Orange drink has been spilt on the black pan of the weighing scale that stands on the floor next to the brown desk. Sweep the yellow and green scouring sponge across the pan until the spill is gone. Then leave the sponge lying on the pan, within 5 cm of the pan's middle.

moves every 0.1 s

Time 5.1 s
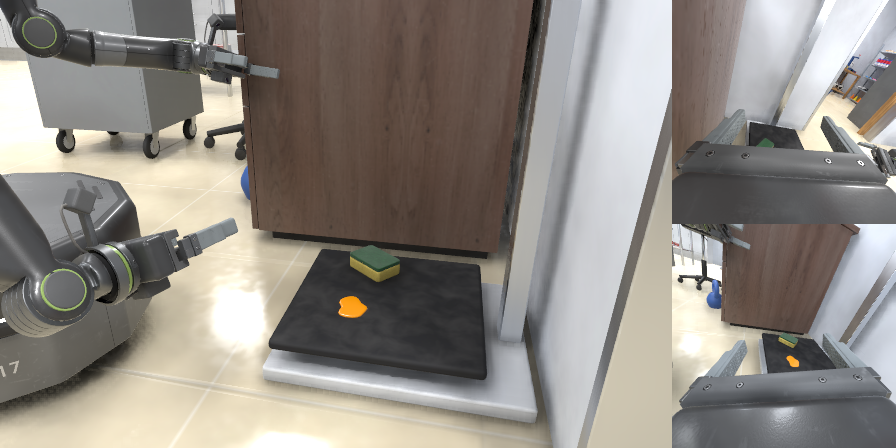C525 R454576401548507588583464458110e393509367 L460536522587507452456469416110e348518516

R500499500 L499499500
R505495506498499501500 L497499500
R513488515495496502500 L495498500
R521482523491494503500 L490495500
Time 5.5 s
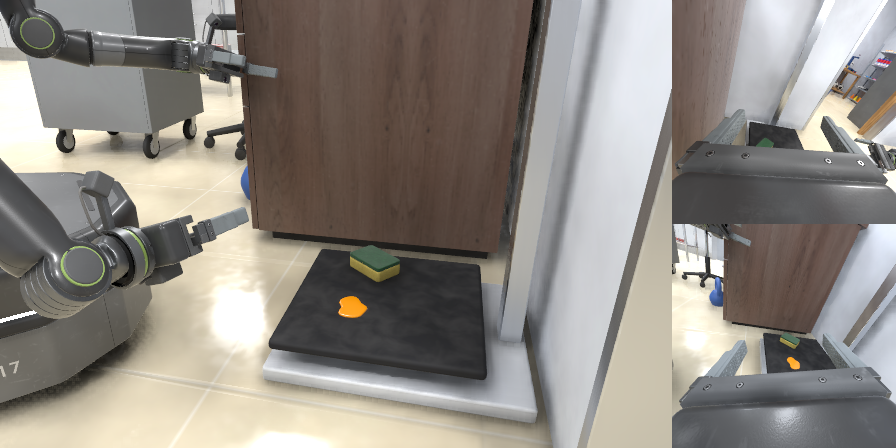C525 R458573405544513589585464463110e391508365 L459535522587507452456469416110e347518515

R527478529489493504500 L484493500
R530475533488493505500 L478491500
R531474534488492505500 L474490501
R531473533488492504500 L471488503
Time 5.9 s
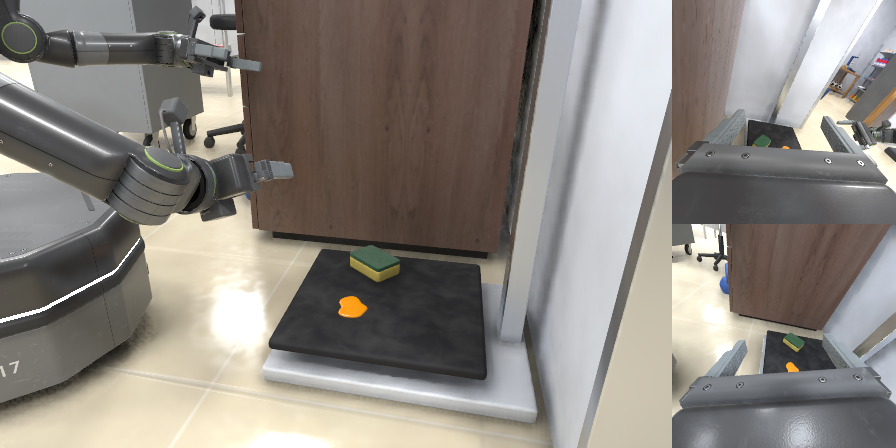C525 R469564418534529589591465478110e394504358 L450532522588508452456469415110e339520512

R531473533487492505500 L469487504
R531474532487492505500 L468486507
R531474532488492505500 L467485509
R530474532488492505500 L467484512
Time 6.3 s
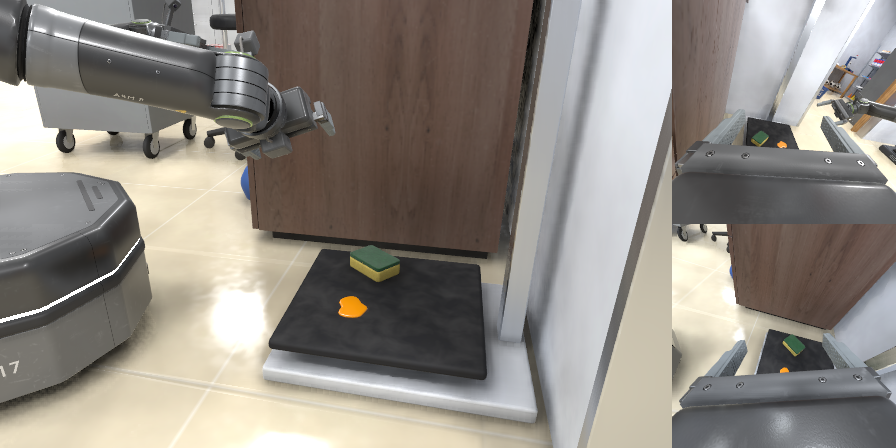C525 R485551434518550585595469498110e408502360 L435525526588508452456469415110e327521512

R530474532487492505500 L467484515
R531474531487492505500 L468484517
R531474531487492505500 L470484519
R530474532487492505500 L472485521
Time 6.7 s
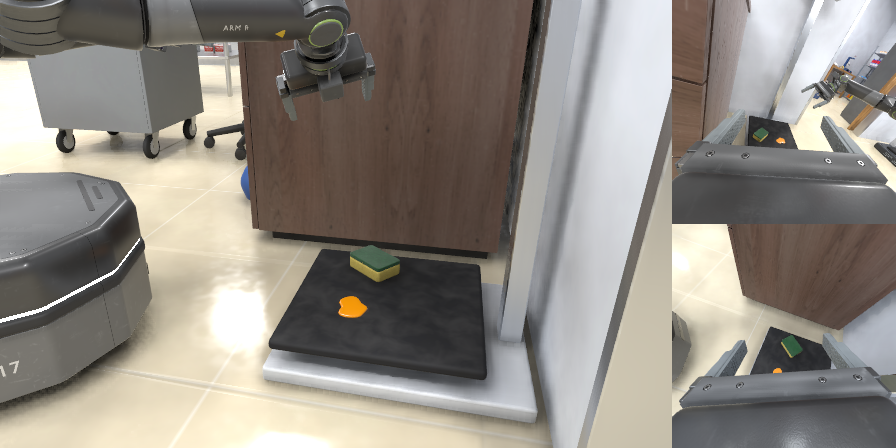C525 R499540448503567575596478515110e428501373 L421519534587508452456469415110e312520520

R530473532488492505500 L475486522
R531473531488492505500 L478487522
R531474531487492505500 L481488522
R530474531487492504500 L483489520
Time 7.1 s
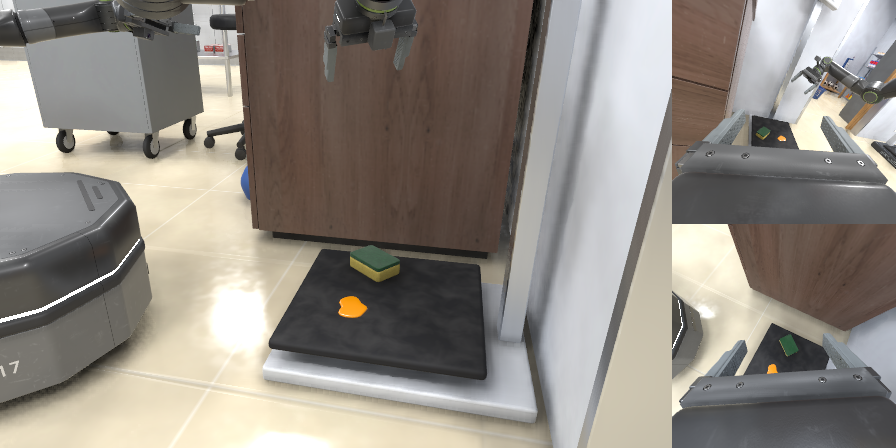C525 R511531460491578562595489528110e450494396 L413514542587508452456469416110e301515533

R529474529488493504500 L486491517
R524476524490494503500 L490493513
R517482518493495502500 L494496509
R510490510496497501500 L496497504
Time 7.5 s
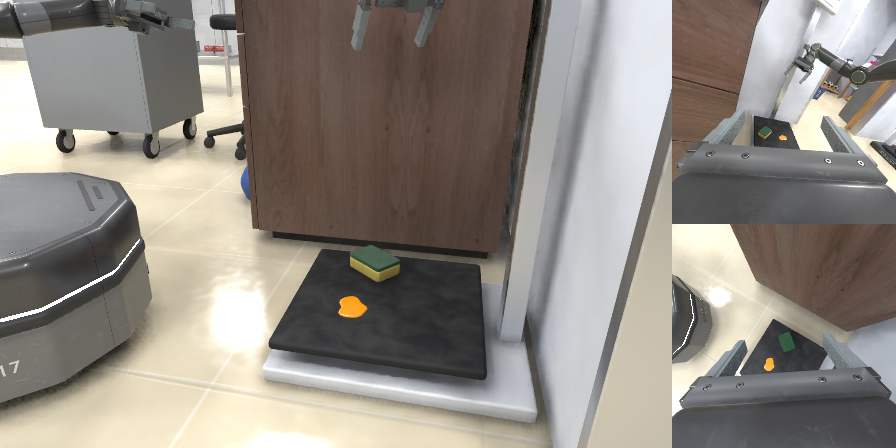C525 R522521471480585548592499539110e464478417 L408511549587507452456469416110e296511540

R503495504498499500500 L498498501
R500498500
hold
hold
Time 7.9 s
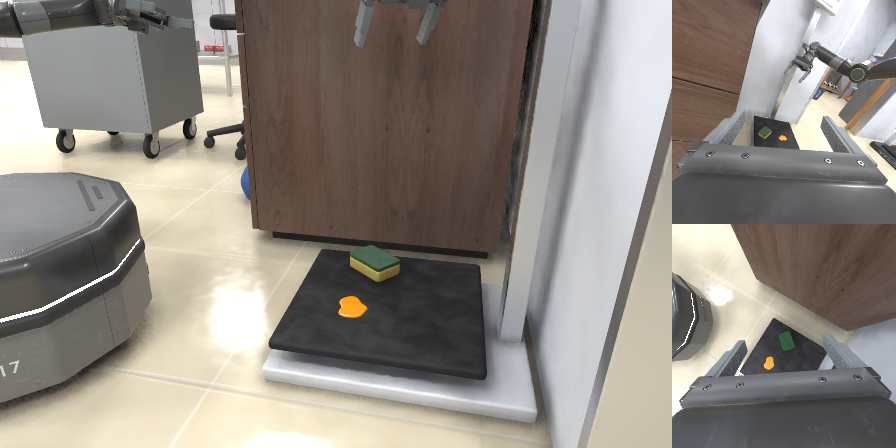C525 R523520472480586547592500539110e465476420 L408511549587507452456469416110e295510540

hold
hold
R498499499
hold
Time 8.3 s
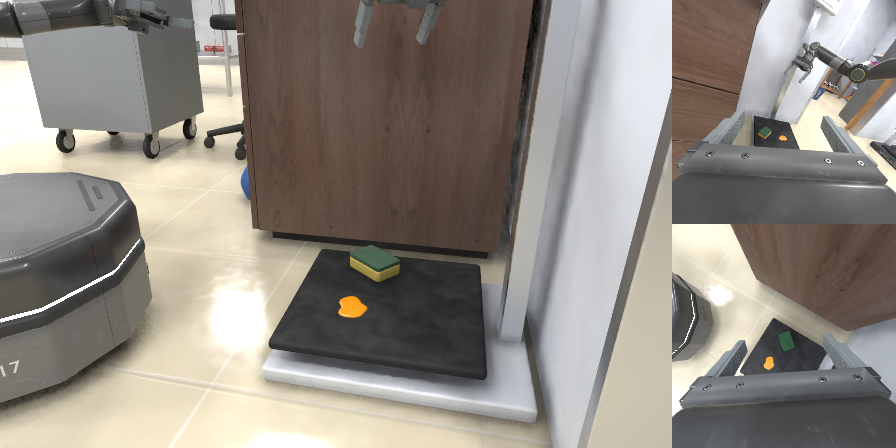C525 R523520472480586547592500539110e465476419 L408511549587507452456469416110e295510540

hold
hold
L500500500
R499502500e501501503 L500503500e502504500
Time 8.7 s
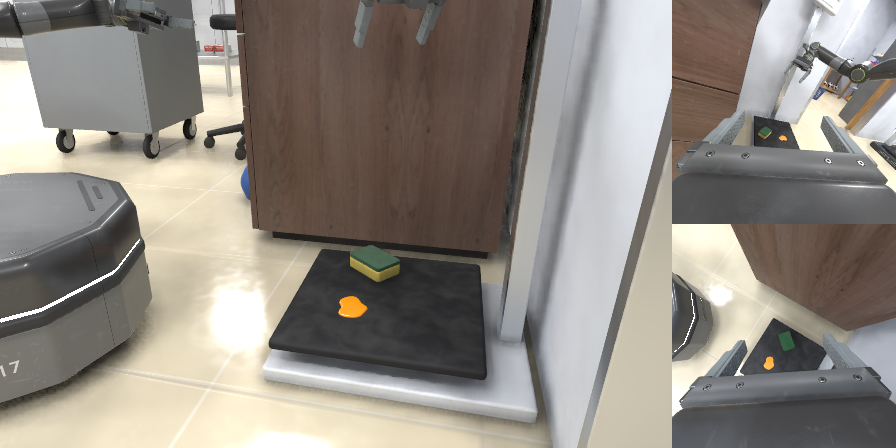C525 R522520472480586547592500539110e465476419 L408511549587507452456469416110e295510540

R499506500e501505503 L499507500e501508500
R499510500e501509502 L499510500e501512500
R499513500e501513502 L499513500e501515501
R499516500e501516502 L500516499e501518501
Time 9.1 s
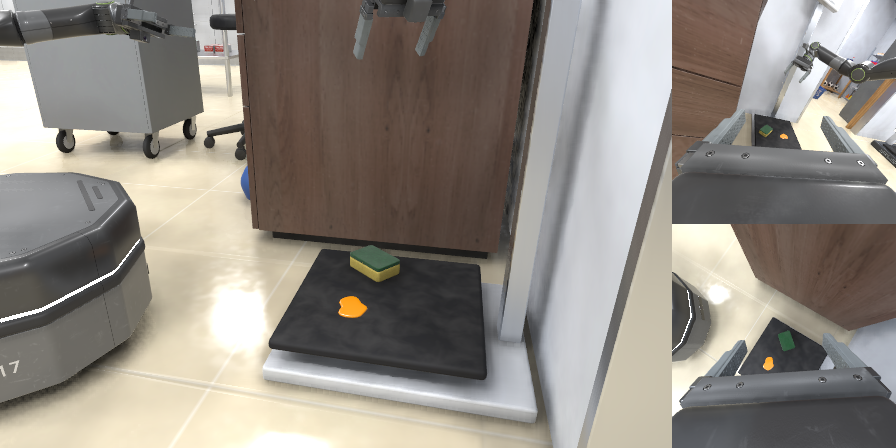C525 R522526472480586547592500539110e465481419 L408517549587507452456469416110e295515540

R499519499e501518502 L500519499e502521500
R500521499e501518502 L499522500e502521499
R500523499e501519503 L499524500e502521498
R499522500e501519503 L499522500e502521499
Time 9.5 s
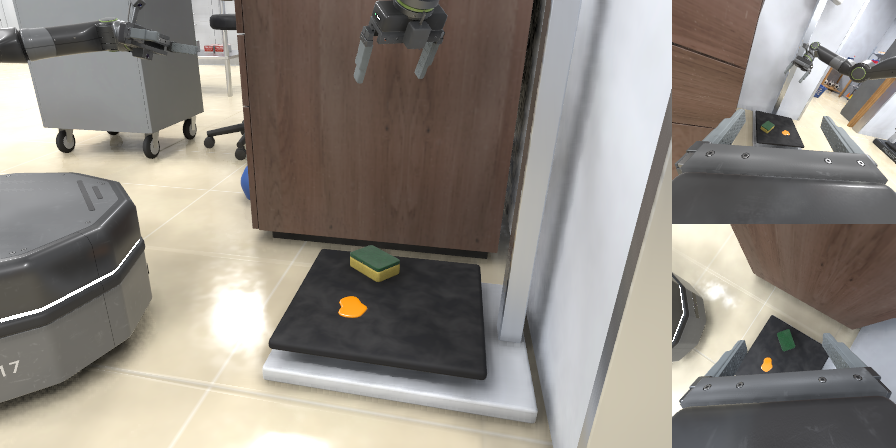C525 R523535472480586547592500539110e465489420 L408526549587507452456469416110e296524540

R498521500e500519502 L500521500e502521499
R499518500e501518502 L500519500e502520500
R499517500e501518502 L500518499e501520500
R499518499e501518502 L499519499e501520500
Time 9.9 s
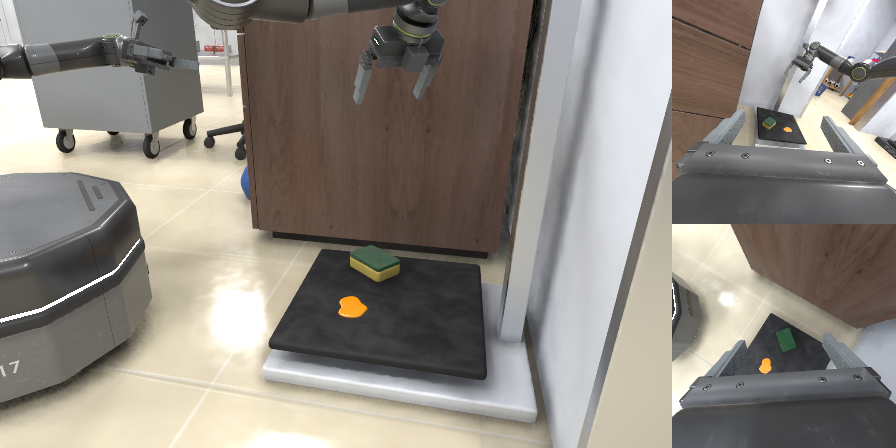C525 R522545472480586547592500539110e465498420 L408536549587507452456469416110e296533540

R499518499e501518502 L499518500e501520500
R499519500e501518502 L499519500e501520500
R499519500e501518502 L500519500e501520500
R499518500e501518502 L500519500e501520500
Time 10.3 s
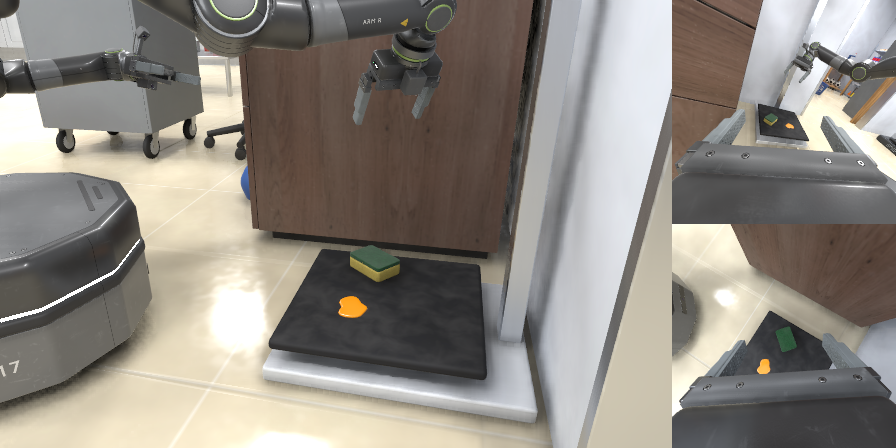C525 R522553472480586547592500539110e465507420 L408544549587507452456469416110e296541540

R500517500e501518502 L500518500e501520501
R500519500e501519502 L499519500e501521500
R499520499e501519502 L499520500e501521500
R499519499e500519501 L499519500e501520500
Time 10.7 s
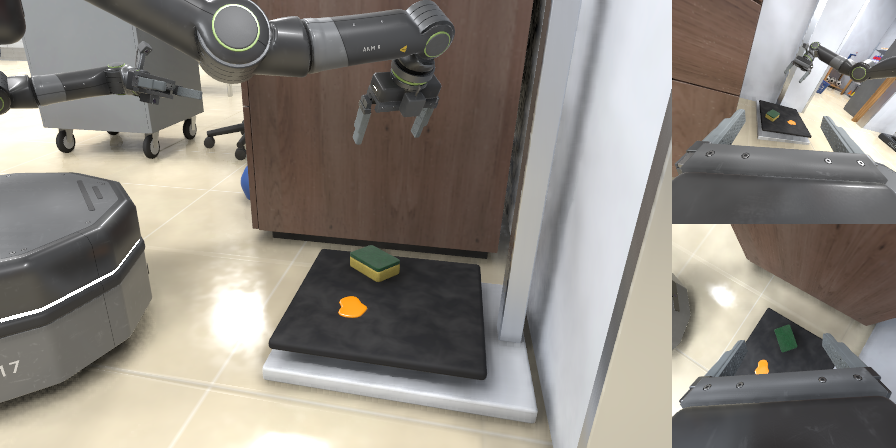C525 R522562472480586547592500539110e465515420 L408553549587507452456469416110e296550540

R499518500e501518502 L500518499e501520500
R499518500e501518502 L500519499e501520500
R499518500e501518502 L500519500e501520500
R499518500e501518502 L500518500e501520501
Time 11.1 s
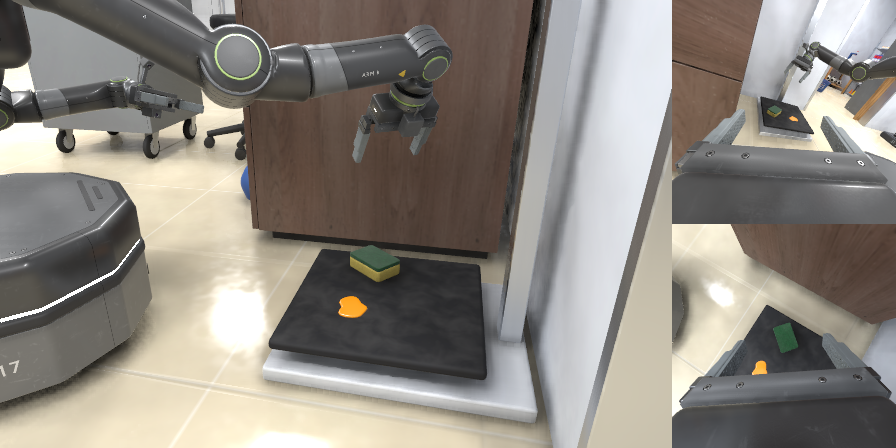C525 R522571472480586547592500539110e465524420 L408562549587507452456469416110e296559540

R499518500e501518502 L500518500e501520501
R499518500e501518502 L499519500e501520500
R500518499e501518501 L499518500e500520500
R500520499e501519502 L499520500e501521500
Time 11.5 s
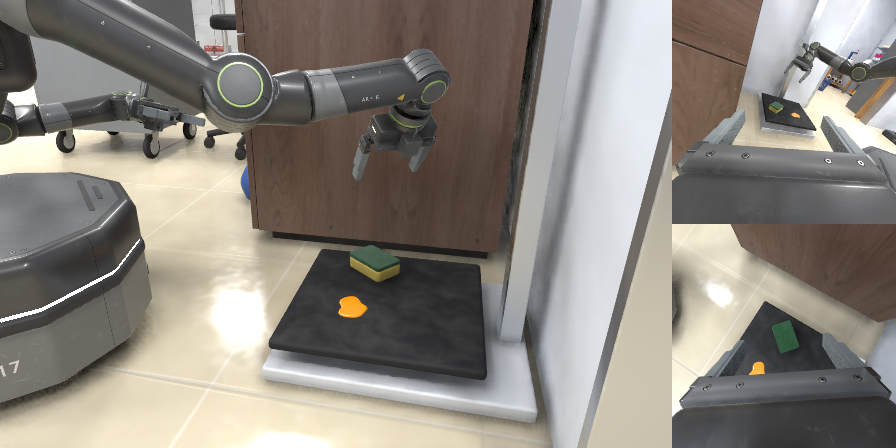C525 R523579472480586547592500539110e465532420 L408570549587507452456469416110e296567540

R499519500e501519501 L500519500e501521500
R499519500e500519502 L500519500e501521500
R499519500e501519502 L500520500e501521500
R500520500e501519502 L500521500e501521499
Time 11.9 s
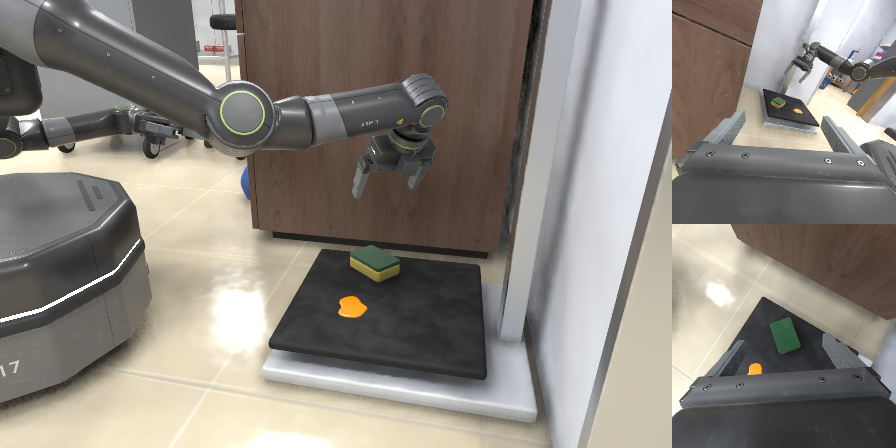C525 R522588472480586547592500539110e465541420 L408579549587507452456469416110e296576540

R500519500e501519502 L500519499e501521500
R499519500e500520501 L499519499e501521500
R499518500e500520501 L499519500e500520500
R499518499e501519501 L500519500e501520500
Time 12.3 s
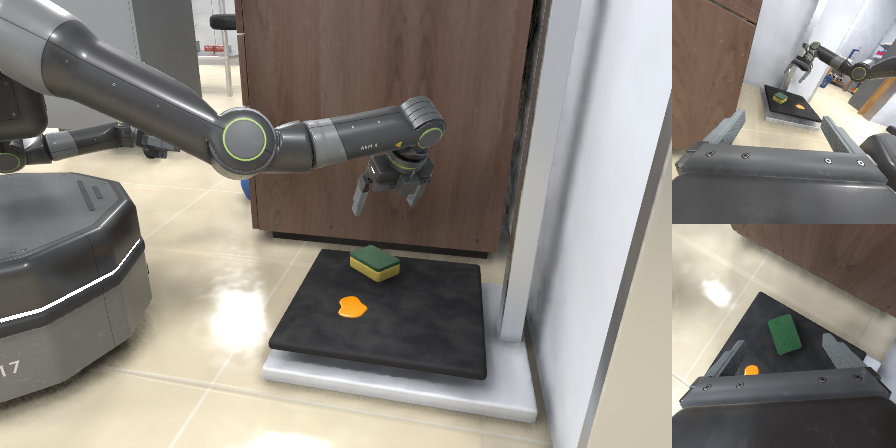C525 R522596472480586547592500539110e465550420 L408587549587507452456469416110e296585540

R500518499e501518501 L500518500e501520500
R500519500e501518502 L500519500e501520500
R499519500e500519502 L499520500e501520500
R499518500e500519501 L500519500e501520500
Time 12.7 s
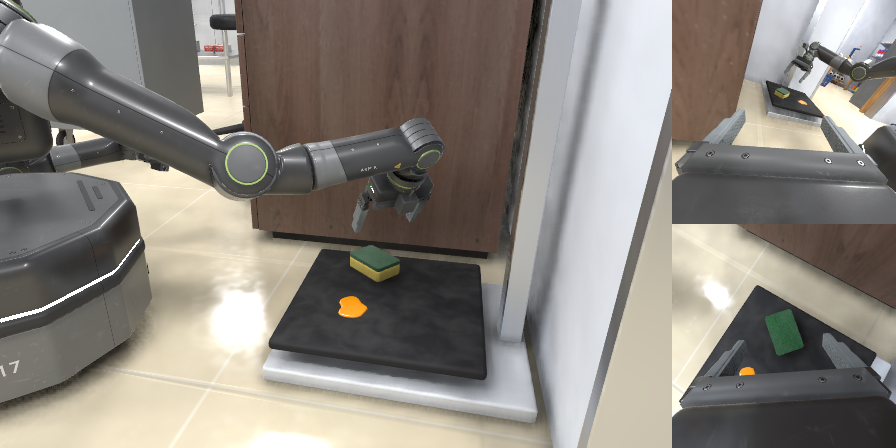C525 R522605472480586547592500539110e465559420 L408596549587507452456469416110e296594540

R500516500e501518501 L500516500e500519501
R500513500e501518500 L500513500e499519503
R499509500e501515500 L499510500e499515502
R499506499e501508501 L500506500e500509501
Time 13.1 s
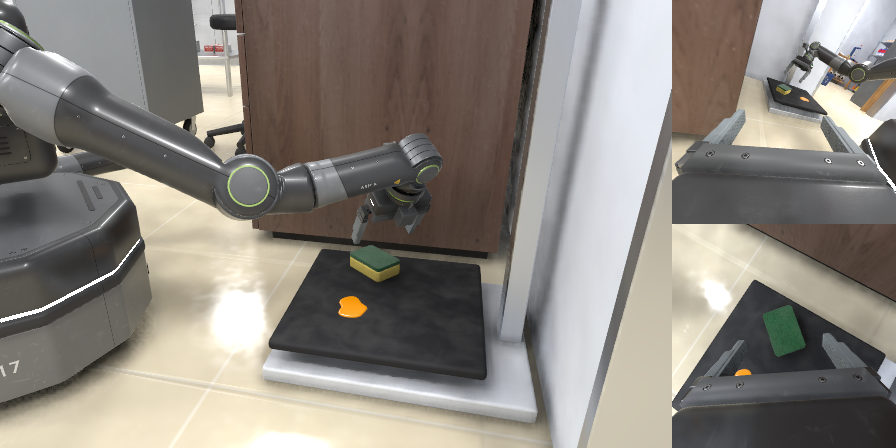C525 R522611472480586547592500539110e465567420 L408602549587507452456469416110e296601541

R500503499e500502501 L500503500e501504500
R500501500 L500501500
hold
hold
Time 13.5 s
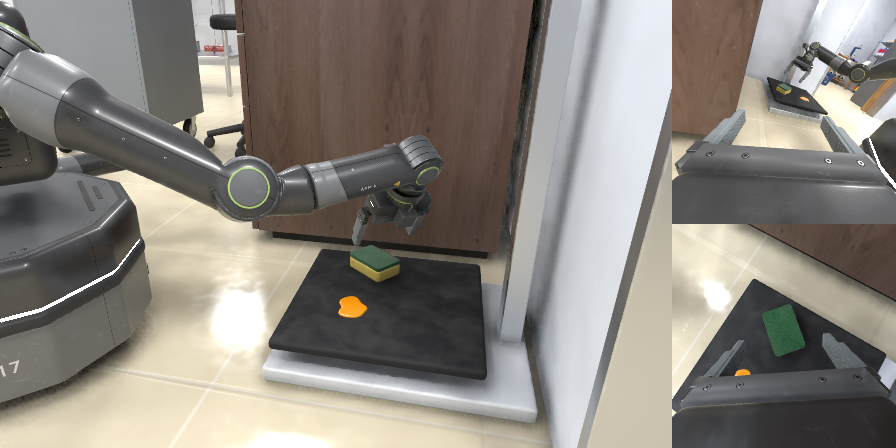C525 R522612472480586547592500539110e465568420 L408603549587507452456469416110e296602541

R497510505
R495520510
R494525511
R495524511500501500500
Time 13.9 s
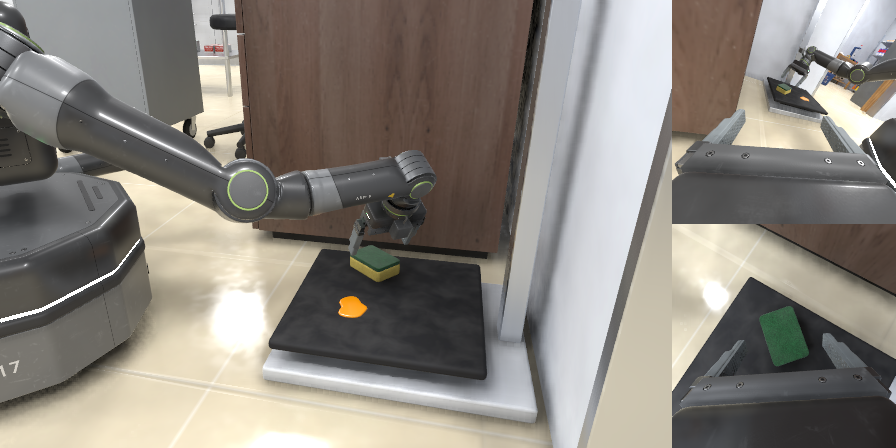C525 R521619475480586547592500539110e464569423 L408603549587507452456469416110e296602541

R495524510
R496521509
R497518508
R497514506
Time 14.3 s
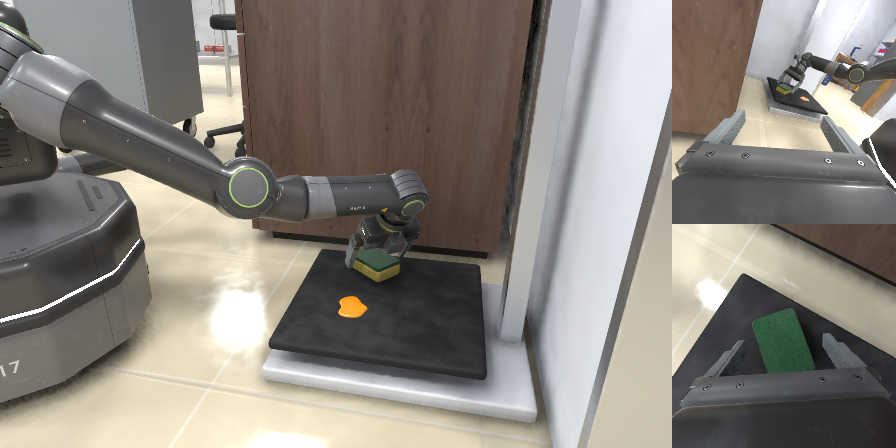C525 R519630480480586548592500539110e463570427 L408603549587507452456469416110e296602541

R498508503
hold
hold
R499499500500500500460
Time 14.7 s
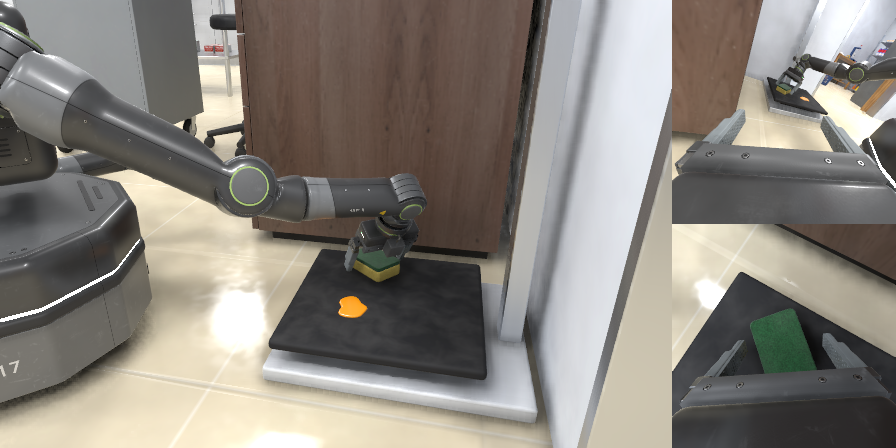C525 R519631480480586548592500539110e463569428 L408603549587507452456469416110e296602541

R499500500500500500460
R499500500500500500460
hold
R500498499500500500460
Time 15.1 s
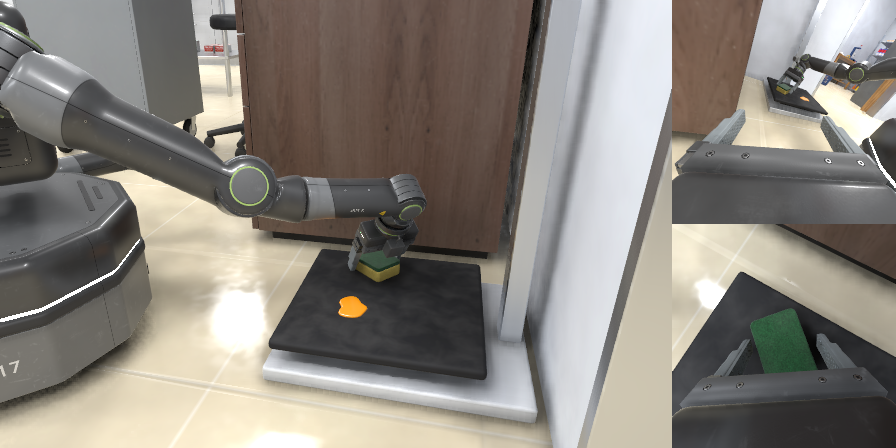C525 R519631480480586547592500539086e463569429 L408603549587507452456469416110e296602541

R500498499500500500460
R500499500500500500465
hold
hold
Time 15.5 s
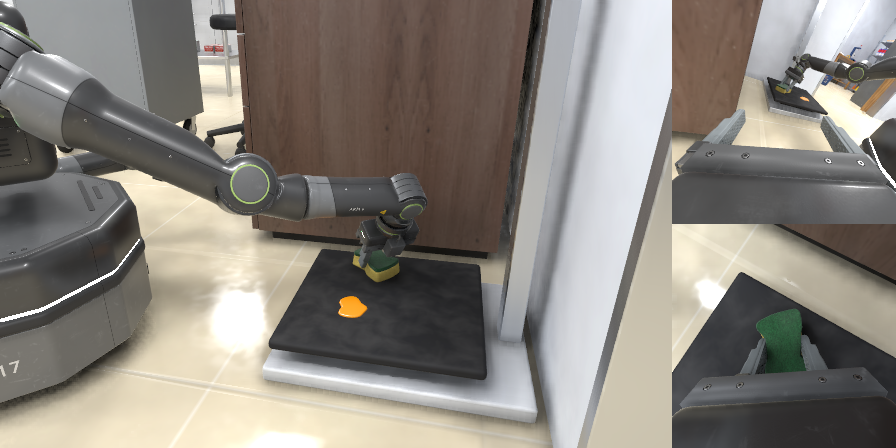C525 R519631480480586547592500539046e463569429 L408603549587507452456469416110e296602541

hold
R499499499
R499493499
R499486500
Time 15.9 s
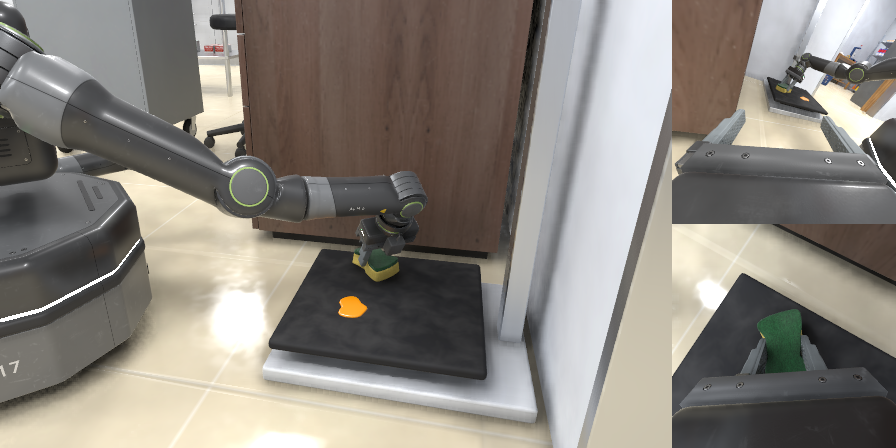C525 R519629480480586547592500539045e463570428 L408603549587507452456469416110e296602541

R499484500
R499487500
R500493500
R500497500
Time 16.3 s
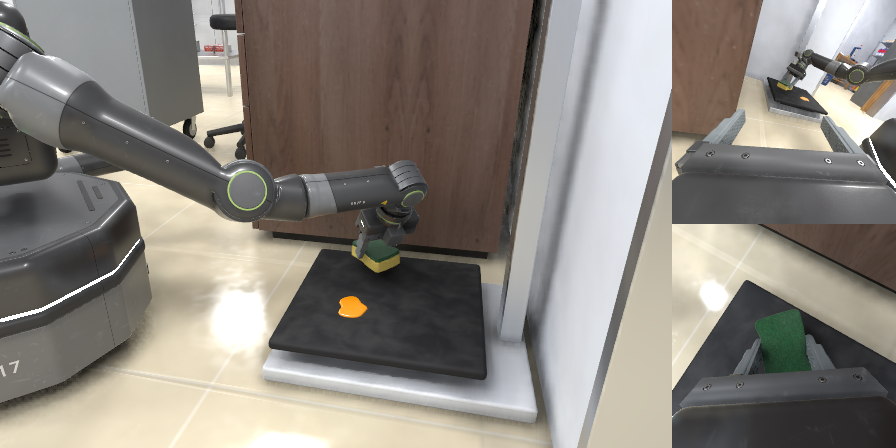C525 R519625480480586547592500539058e462571426 L408603549587507452456469416110e296602541

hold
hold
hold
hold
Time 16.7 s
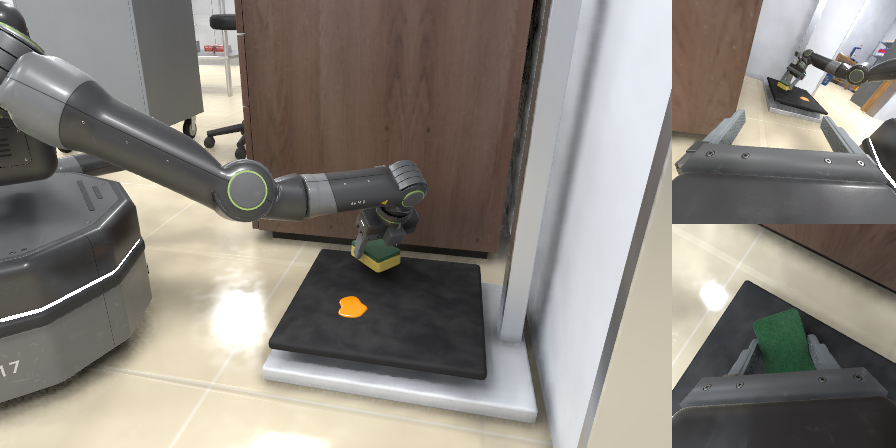C525 R519625480480586547592500539067e463570426 L408603549587507452456469416110e296602541

R500499500500500500490
R500499500500500500490
R499499500500500500490
R499499499500500500490
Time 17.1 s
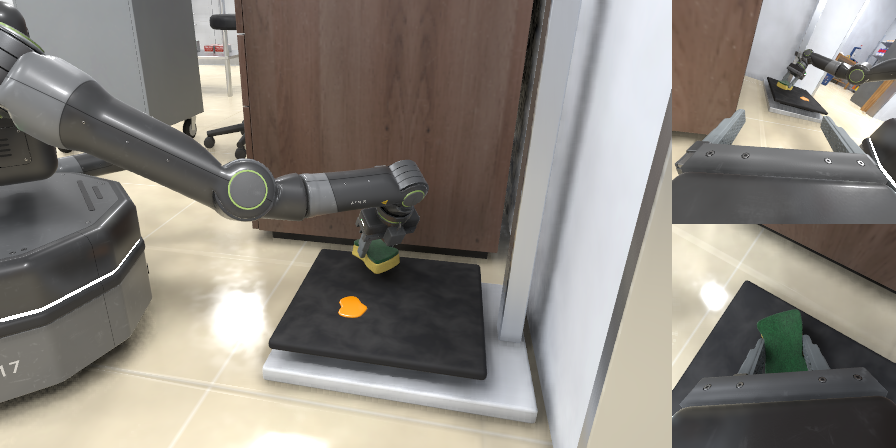C525 R519625480480586547592500539058e463570427 L408603549587507452456469416110e296602541

hold
hold
hold
hold
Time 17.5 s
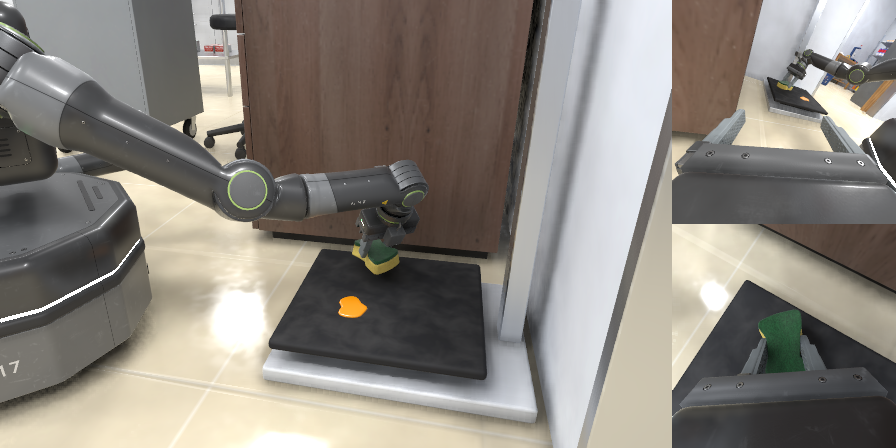C525 R519625480480586547592500539044e463570426 L408603549587507452456469416110e296602541

R500499500500500500496
hold
hold
hold
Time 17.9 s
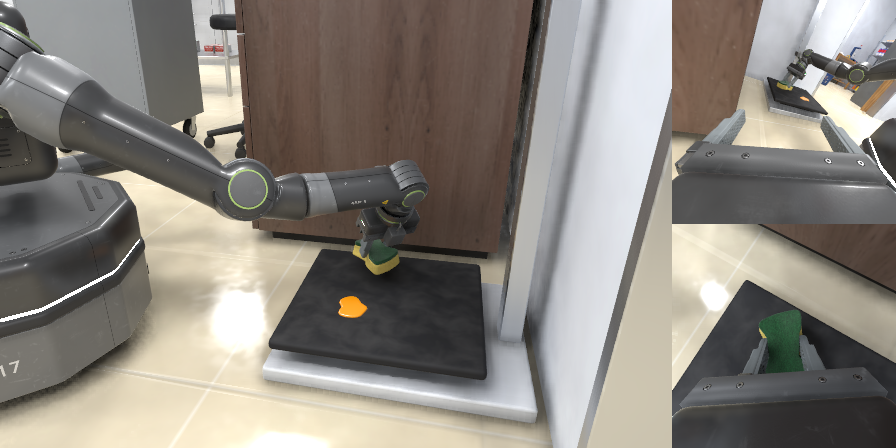C525 R519625480480586547592500539042e463570427 L408603549587507452456469416110e296602541

R491500490500503499500
R481501479500507499500
R472503469500511500500
R466502464501513501500
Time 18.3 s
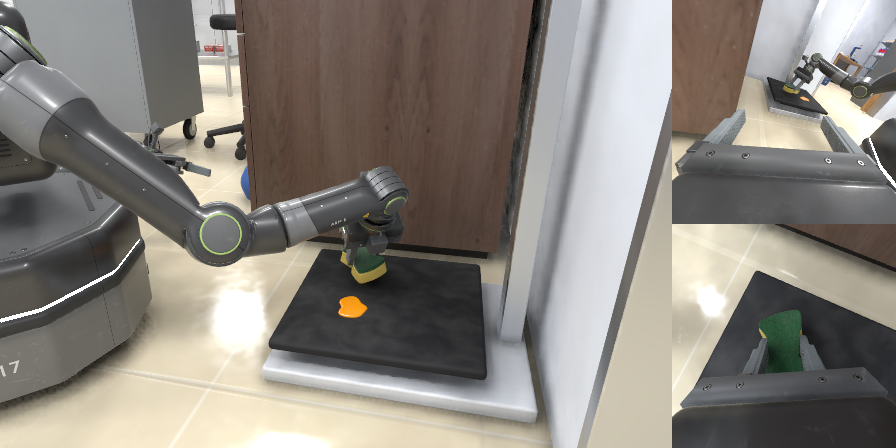C525 R512625472486586549596499529042e455583413 L408603549587507452456469416110e296602541

R464503460501513501500
R464503461501513501500
R464502462500513501500
R466502464500513501500
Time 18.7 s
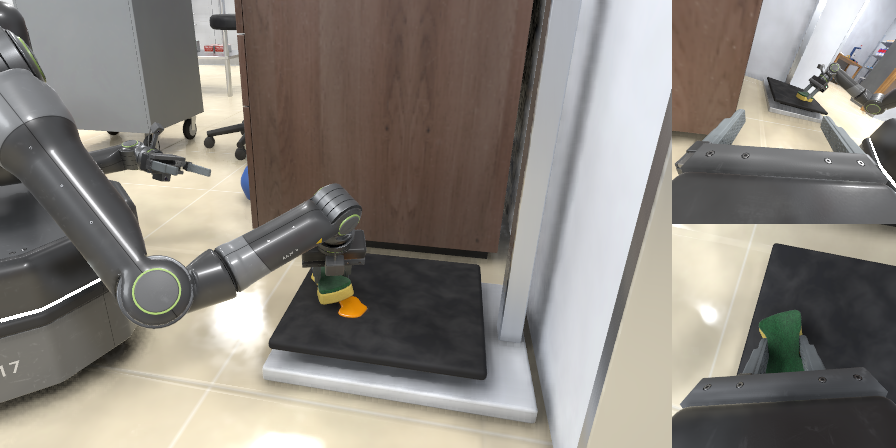C525 R495627453497586551600500507042e439593389 L408603549587507452456469416110e296602541

R474503471501510500500
R484504480501507500500
R498508487
R511511492500501501500
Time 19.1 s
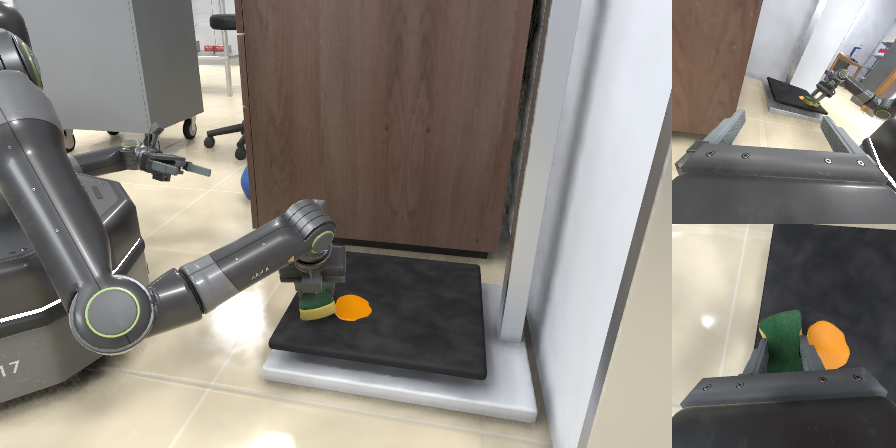C525 R490630445501586552600500498042e430593376 L408603549587507452456469416110e296602540

R522508496
R529503498
R534501499
R536500499
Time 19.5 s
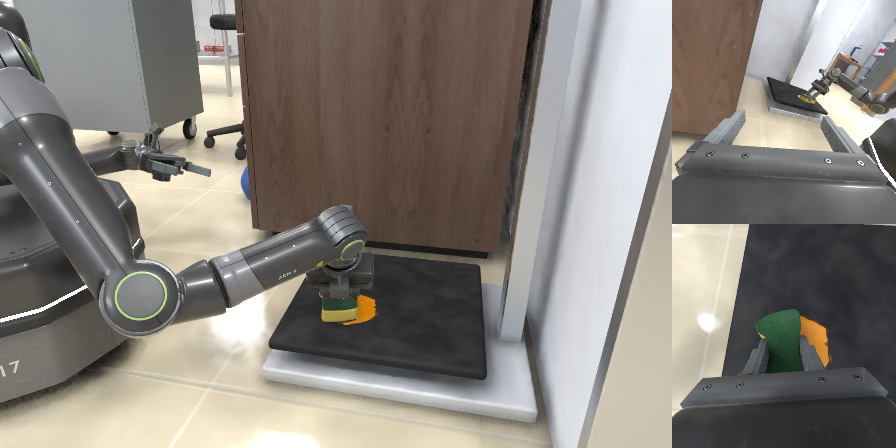C525 R501631444500585552600501498042e437591381 L408603549587507452456469416110e296602540

R536500499
R535500499
R534500499
R534500496
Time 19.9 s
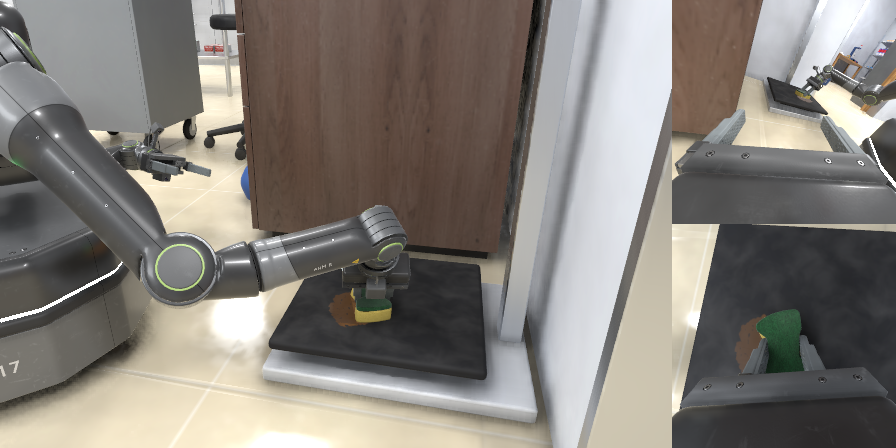C525 R518631444500585552600501498042e448585389 L408603549587507452456469416110e296602540

R529500486
R519500477
R494500477
R470500483
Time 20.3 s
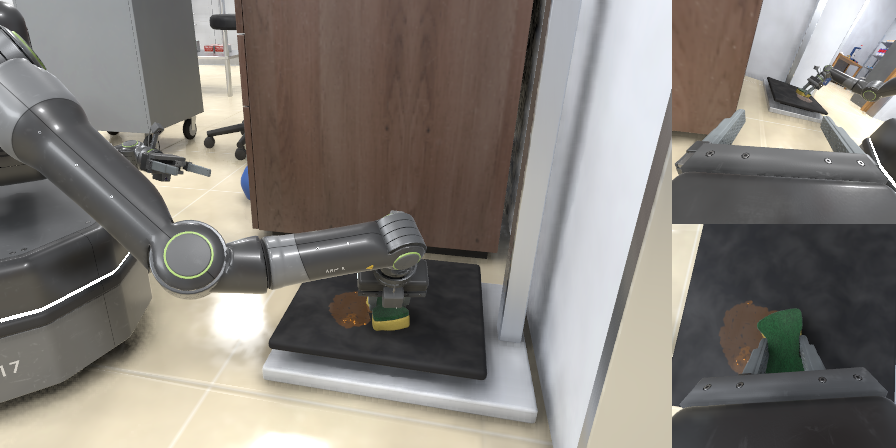C525 R520631436501585552600500498042e452581388 L408603549587507452456469416110e296602540

R455501492499500499500
R451501499
R450501502
R452501505
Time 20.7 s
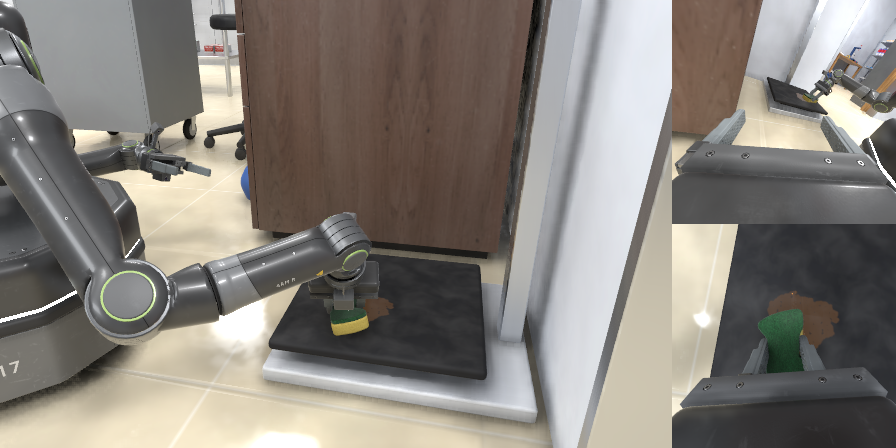C525 R501631435502586551600499498042e437587374 L408603549587507452456469416110e296602541

R461501518
R473501532
R492501540
R509500541
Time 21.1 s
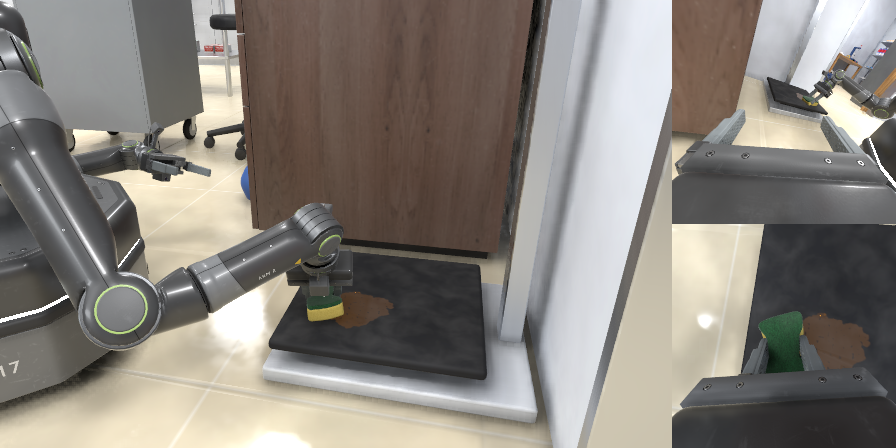C525 R493631446502586551600499498042e431594378 L408603549587507452456469416110e296602541

R527500529
R540500513
R546500504
R547500501
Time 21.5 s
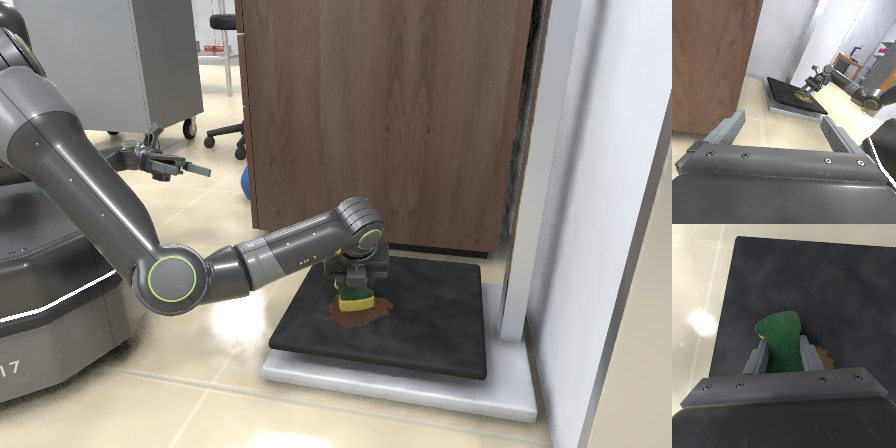C525 R511631453500586551600501499042e443590392 L408603549588507452456469415110e296602541

R547500500
R543500499
R532499499
R519500499 L499499500
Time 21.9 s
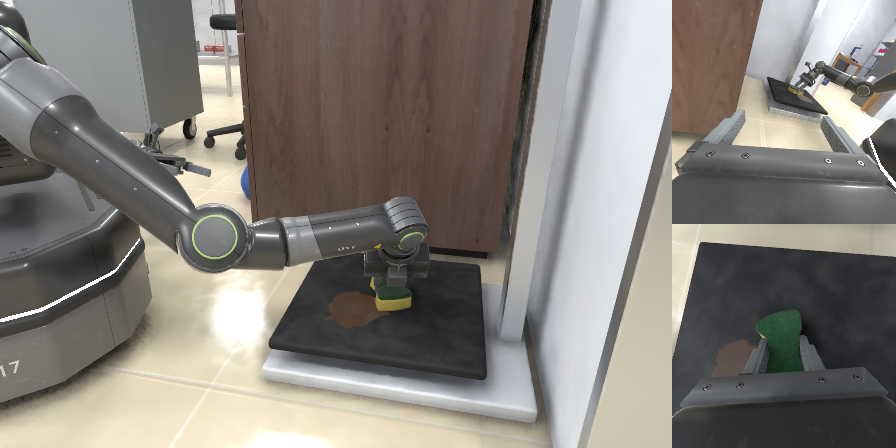C525 R526631453500586552600501498042e456580403 L408603549587507452456469416110e296602540

R502500499
R490500499
R490500500
R494501500 L500500500
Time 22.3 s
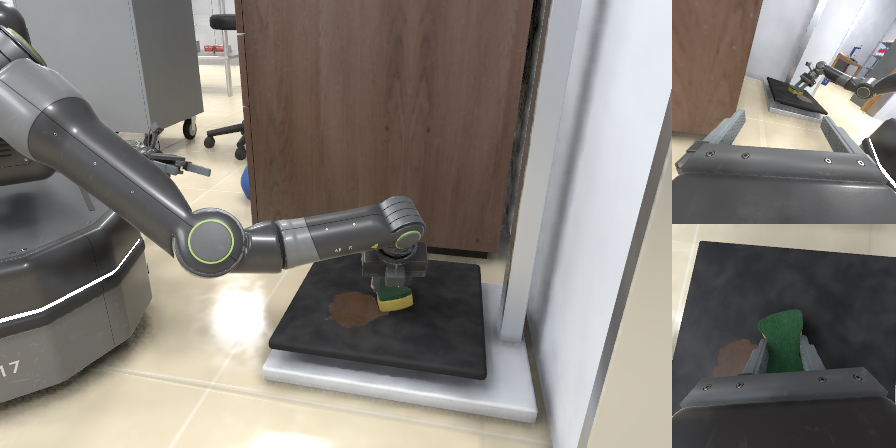C525 R525631453502586551600499498042e455581401 L408603549587507452456469416110e296602541

hold
hold
R498500500500500501540
R498500500500500501540
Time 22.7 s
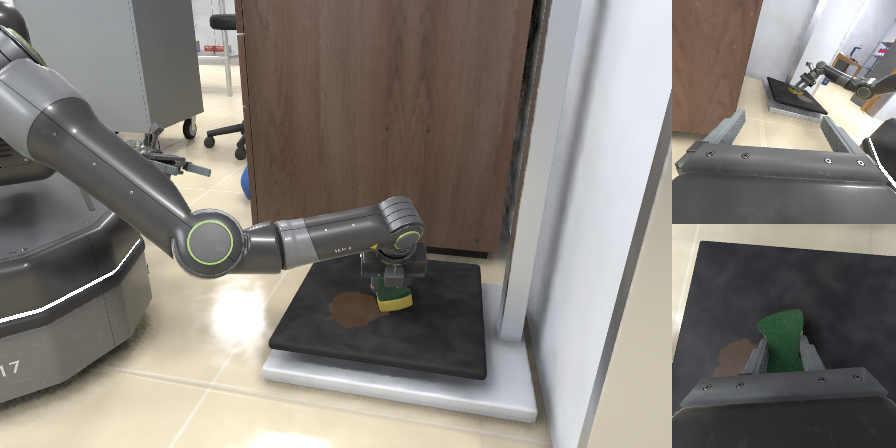C525 R525631453502586551600500498042e455581401 L408603549587507452456469416110e296602541

R498500500500500500540
R498501500500500500540
R499500501500500500535
hold
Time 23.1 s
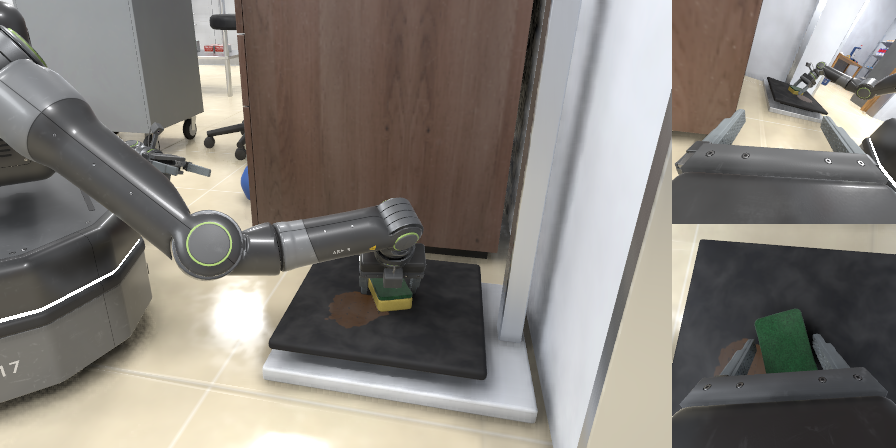C525 R524631453501586551600500498086e455582401 L408603549587507452456469416110e296602541

R500498500
hold
R500496499500500500506
R500486496
